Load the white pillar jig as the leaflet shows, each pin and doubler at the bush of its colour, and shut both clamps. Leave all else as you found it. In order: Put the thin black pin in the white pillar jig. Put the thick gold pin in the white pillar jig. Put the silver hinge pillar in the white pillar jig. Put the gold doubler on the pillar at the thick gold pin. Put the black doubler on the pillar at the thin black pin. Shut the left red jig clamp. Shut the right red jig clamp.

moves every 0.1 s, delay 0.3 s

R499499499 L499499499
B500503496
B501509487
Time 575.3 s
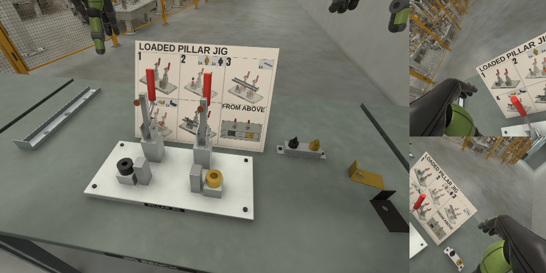C542 R558515335500600500487500599096t515488623i521606624m504606625r487607622l472604602e608522291 L451529357501600500514500401096t515512623i521394624m504394625r487393622l472396602e406522289 E492543

R498498498 L498499498 B501519474
B502528461
B503536450
B504542442
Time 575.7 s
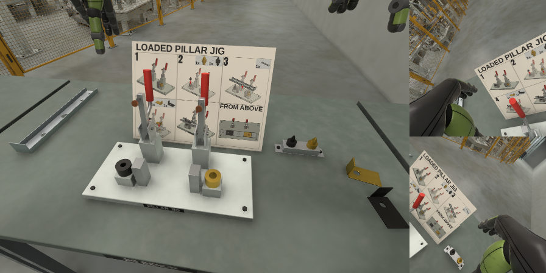C542 R558515335499600500487500599096t515488623i521606624m504606625r487607622l472604602e606522291 L451529357500600500514500401096t515512623i521394624m504394625r487393622l472396602e404522288 E492543

B505548434
B506551429
B506552427
B506552426
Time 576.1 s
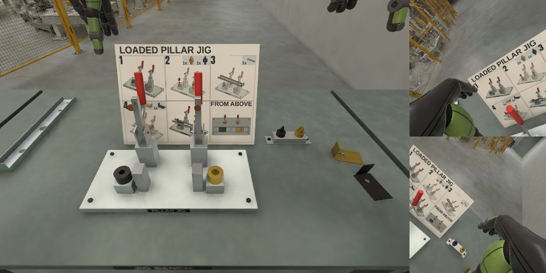C542 R558515335500600500487500599096t515488623i521606624m504606625r487607622l472604602e607522292 L451529357501600500514500401096t515512623i521394624m504394625r487393622l472396602e405522289 E492543

B506552427
B505549432
B504543440
B503537449
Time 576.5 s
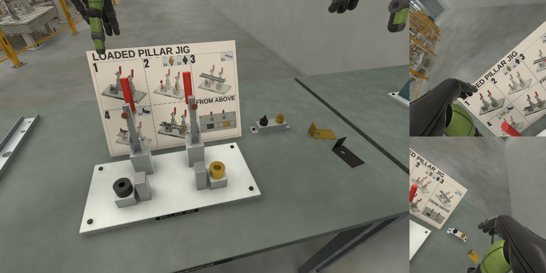C542 R558515335500600500487500599096t515488623i521606624m504606625r487607622l472604602e608522292 L451529357500600500514500401096t515512623i521394624m504394625r487393622l472396602e406522289 E492543

B503528460
B502520471
B501511484
hold
